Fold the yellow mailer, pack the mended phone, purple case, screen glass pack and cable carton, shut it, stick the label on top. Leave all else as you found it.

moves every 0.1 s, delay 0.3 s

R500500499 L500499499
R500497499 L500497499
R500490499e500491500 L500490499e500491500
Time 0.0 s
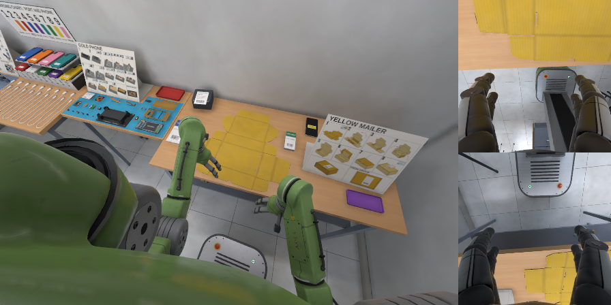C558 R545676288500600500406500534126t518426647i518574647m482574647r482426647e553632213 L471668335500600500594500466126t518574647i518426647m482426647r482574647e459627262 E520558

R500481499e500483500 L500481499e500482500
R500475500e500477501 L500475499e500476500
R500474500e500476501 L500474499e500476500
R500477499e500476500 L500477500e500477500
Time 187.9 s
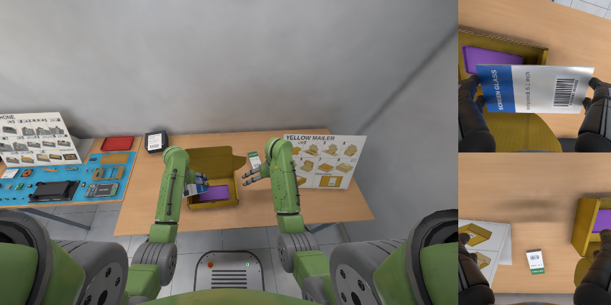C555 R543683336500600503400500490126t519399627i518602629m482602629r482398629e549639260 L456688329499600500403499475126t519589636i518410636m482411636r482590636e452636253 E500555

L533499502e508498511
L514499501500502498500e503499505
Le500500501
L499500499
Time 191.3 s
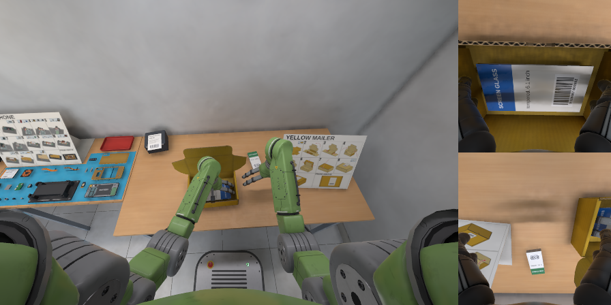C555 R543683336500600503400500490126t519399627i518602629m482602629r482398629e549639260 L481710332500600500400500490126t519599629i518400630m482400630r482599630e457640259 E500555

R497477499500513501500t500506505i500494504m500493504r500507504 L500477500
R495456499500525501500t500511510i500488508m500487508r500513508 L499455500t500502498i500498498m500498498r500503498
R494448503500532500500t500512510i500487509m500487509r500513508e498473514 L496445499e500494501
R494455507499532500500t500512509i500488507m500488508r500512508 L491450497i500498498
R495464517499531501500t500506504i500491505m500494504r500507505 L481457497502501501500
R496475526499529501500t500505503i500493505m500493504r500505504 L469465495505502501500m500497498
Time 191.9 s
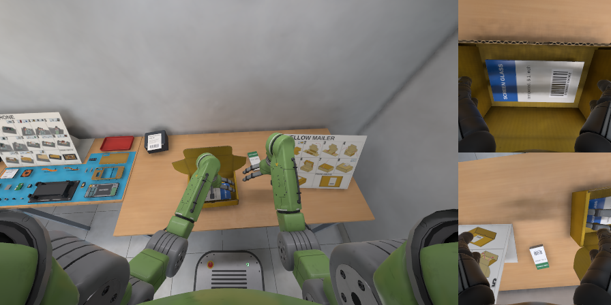C556 R542674336500600504400499507126t519405632i518597632m482595633r482404633e549636261 L481702332500600500400500490126t519599628i518400630m482400630r482600630e457638258 E500555

R498485535499528500500t500504503i500496503r500505503 L460470494507502501500
R498493540499527500500t500500499i500500499m500499501r500502501 L456473493507502501500
R499497544500526501500t500504502i500494502m500493503r500509504 L455474493507501501500
R499498545501526501500t500501501i500499501m500499501r500501501 L455474492507501501500
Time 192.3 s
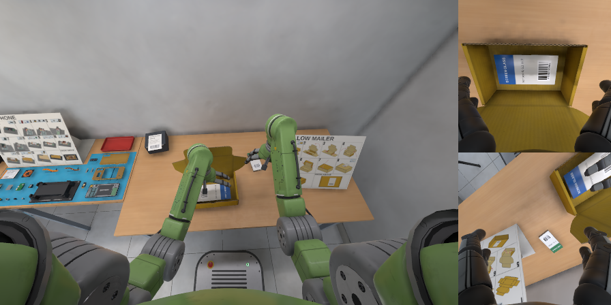C555 R541661343500600502413499549126t519415640i518585640m482585640r482415640e547627271 L473685331500600505400500491126t519601627i518399629m482400630r482602628e455638255 E500555

R499499545501526500500t500502501i500496502m500495502r500505502 L455474492507502501500
R500499545501527500500t500507503i500488505m500488504r500512504 L454474492507502501500
R500499546501527500500t500501500i500499500m500500501r500501500 L454474493507502501500
R499499543501525501500t500498500i500504499m500505498r500495498 L454474493507501501500
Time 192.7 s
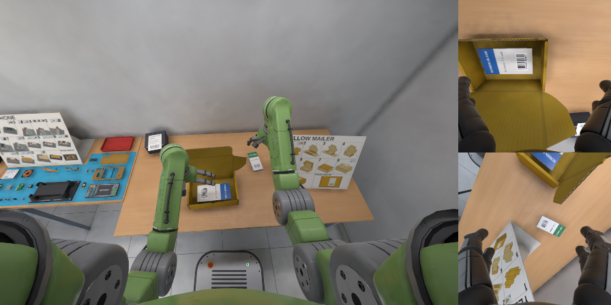C555 R540659361500600500438500578126t519419642i518581642m482579643r482421643e546624289 L456674329500599515400501494126t519601627i518399629m482397628r482603628e452637246 E500555

R499498527501516501500 L455474493507501501500
Rt500498499 L455474492507501502500
L456474491507502502500
R501499497502500500500 L459475492507502501500
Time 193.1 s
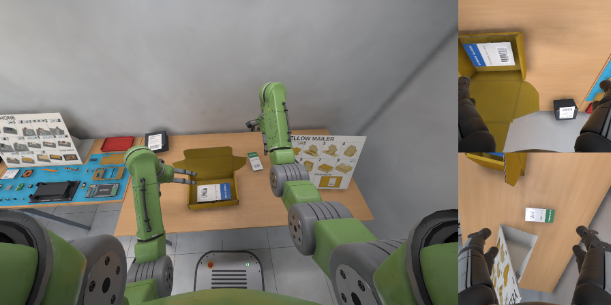C556 R539659380500600498471502596126t519421643i518578644m482578644r482424644e545617306 L437663327500597525400501497126t519601627i518399629m482397628r482603628e452636243 E500555

L473484495
hold
hold
hold
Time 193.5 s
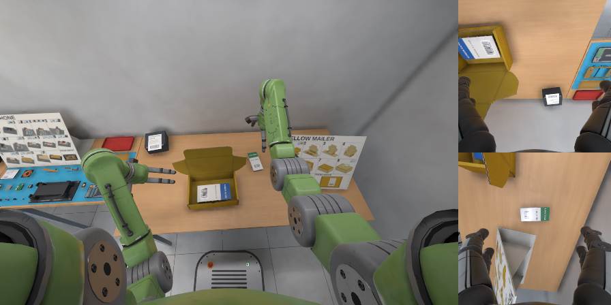C555 R539659382500600500477500597126t519419642i518582642m482581642r482419642e545615308 L419653324500594535400501500126t519601627i518399629m482397628r482603628e450634244 E500555

hold
hold
hold
L501499498
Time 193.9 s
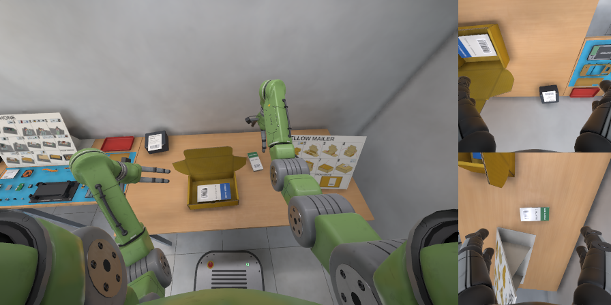C556 R540659382500600500477500597126t519419642i518582642m482581642r482419642e546615307 L416651324500593536400500500126t519601627i518399629m482397628r482603628e450634245 E500555

R500499498
hold
hold
hold
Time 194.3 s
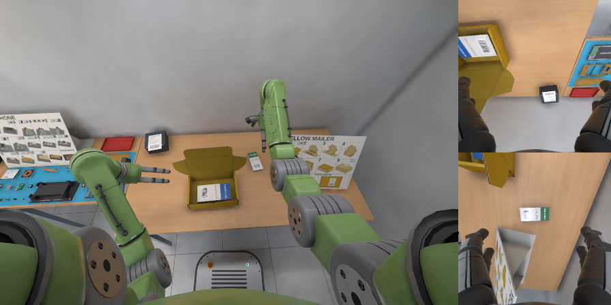C555 R539659382500600500477500597126t519419642i518582642m482581642r482419642e545616307 L416651324500593536400500500126t519601627i518399629m482397628r482603628e450634245 E500555

R501501499 L500501498
R501506498e500506501 L500506498e500507500
R500513498e500514501 L500513499e500515500
R500520499e500520501 L500520499e500522501
R500525500e500522501 L501525500e500525499
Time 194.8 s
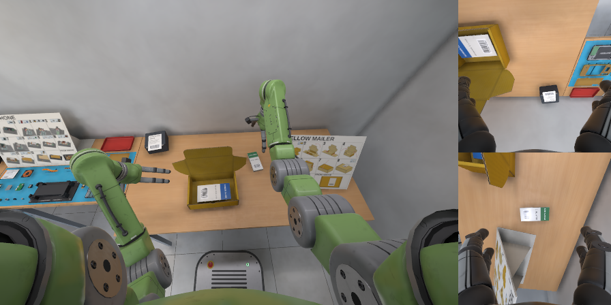C555 R539659382500600500477500597126t519419642i518582642m482581642r482419642e545616307 L416651324500593536400500500126t519601627i518399629m482397628r482603628e450634245 E500555

R501527499e500524500 L501527499e501526499
R501525498e500524500 L501526499e501525499
R501523498e500523500 L500524499e500524500
R500521499e500522501 L500522499e500523500
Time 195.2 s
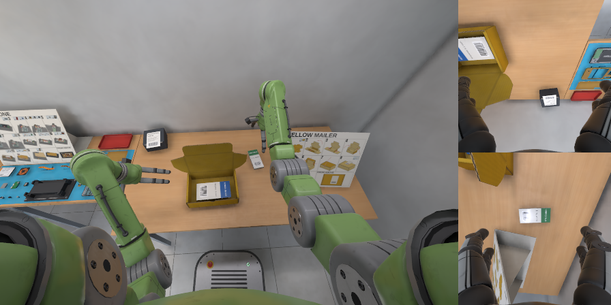C555 R539660382500600500477500597126t519419642i518582642m482581642r482419642e545616307 L416652324500593536400500499126t519601627i518399629m482397628r482603628e450634245 E500555

R500522499e500522501 L500522499e500524501
R500522499e500522501 L500522499e500524500
R500521499e500522501 L500521499e500523501
R501521499e500522501 L500522499e500523500
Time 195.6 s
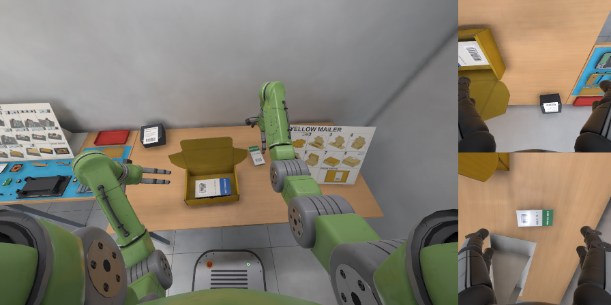C555 R540661382500600500477500597126t519419642i518582642m482581642r482419642e545616307 L416653324500593536400500500126t519601627i518399629m482397628r482603628e450634244 E500555

R501520499e500521501 L501521499e500523501
R501516498e500520501 L501516499e499520502
R500508498e500512502 L501508499e499513502
L500502499
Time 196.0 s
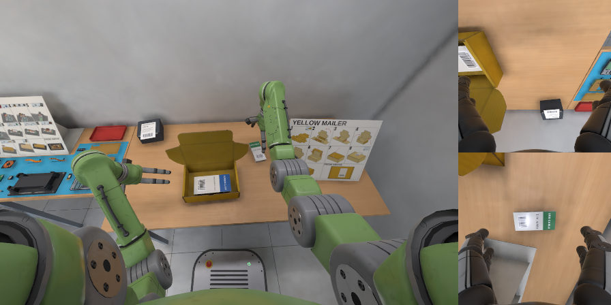C556 R539660382500600500477500597126t519419642i518582642m482581642r482419642e545616307 L416653324500593536400500500126t519601627i518399629m482397628r482603628e450634244 E500555

R500499499
hold
hold
R500502499
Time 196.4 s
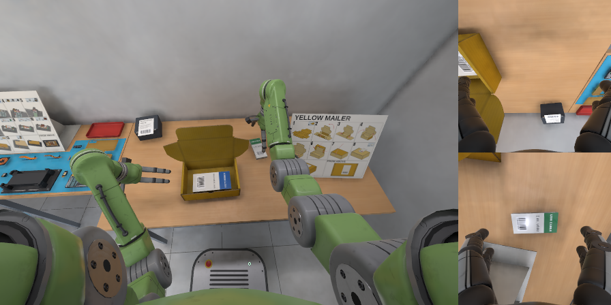C556 R539659382500600500477500597126t519419642i518582642m482581642r482419642e545616307 L416651324500593536400500500126t519601627i518399629m482397628r482603628e450634245 E500555

R499515499
R499530498
R498538498
R498535498
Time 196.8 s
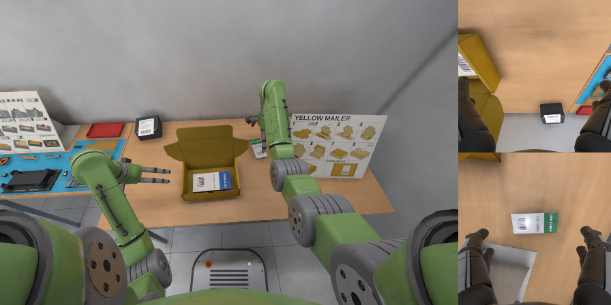C555 R539659382500600500477500597126t519419642i518582642m482581642r482419642e545616307 L416652324500593536400500500126t519601627i518399629m482397628r482603628e450634245 E500555

R499522498
R500508498
R500500499
hold
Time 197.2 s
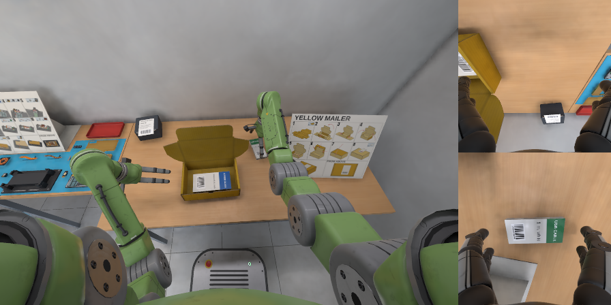C556 R539673382500600499477501597126t519419642i518582642m482581642r482419642e545619306 L416652324500593536400500500126t519601627i518399629m482397628r482603628e450634245 E500555

R500501499
R501509499
R501517499
R500519499
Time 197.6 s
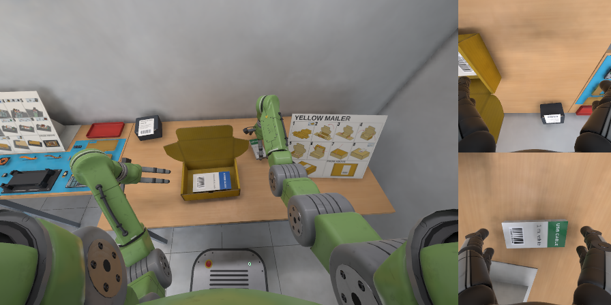C555 R538675382500600500477500597126t519419642i518582642m482581642r482419642e545619305 L416652324500593536400500500126t519601627i518399629m482397628r482603628e450634245 E500555

R500513499
R500507498
hold
hold
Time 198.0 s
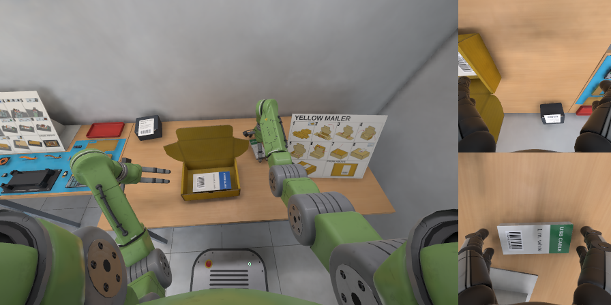C555 R538681382500600500477500597126t519419642i518582642m482581642r482419642e545620305 L416652324500593536400500500126t519601627i518399629m482397628r482603628e450634245 E500555

Rt500503502i500496502m500498501r500502501
Rt500505503i500494503m500496502r500504502
Ri500494503
Rt500503502i500495503m500497502r500503502
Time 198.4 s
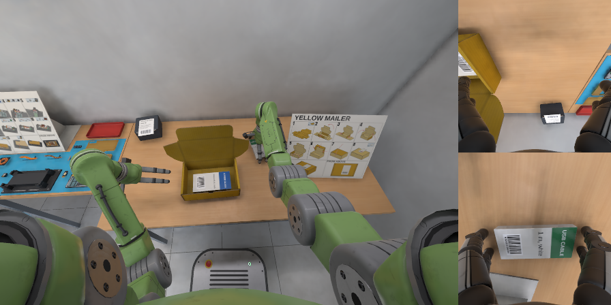C555 R538683382500600500477500597126t519419642i518582642m482581642r482419642e545620305 L416652324500593536400500500126t519601627i518399629m482397628r482603628e450634245 E500555

Rt500502501i500496502m500498502r500502502
Rt500502501i500496501m500498502r500502502
Rt500503501i500495501m500496502r500504502
Rt500503501i500494501m500494502r500506502
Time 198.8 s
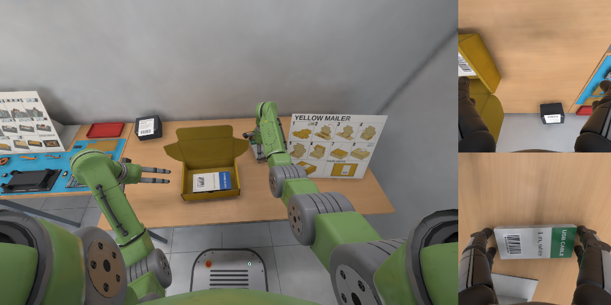C555 R538683382500600500477500597126t519424645i518576646m482578644r482423644e545620305 L416652324500593536400500500126t519601627i518399629m482397628r482603628e450634245 E500555

Rt500503501i500495500m500494501r500506501
Rt500503500i500495500m500495500
Rt500505500i500496500m500495500r500505500
Ri500500501m500495500r500505500
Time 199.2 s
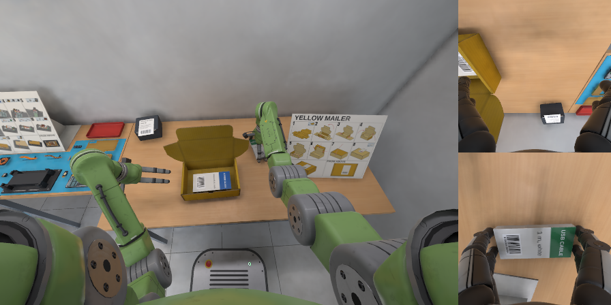C555 R538683382500600500477500597126t519427646i518570647m482573646r482427647e545620305 L416652324500593536400500500126t519601627i518399629m482397628r482603628e450634245 E500555

Rt500499500m500494500r500500501
Rt500503502i500491502m500493502r500506502
Rt500510503i500482503m500485504r500515504
Rt500517504i500475503m500478505r500525505
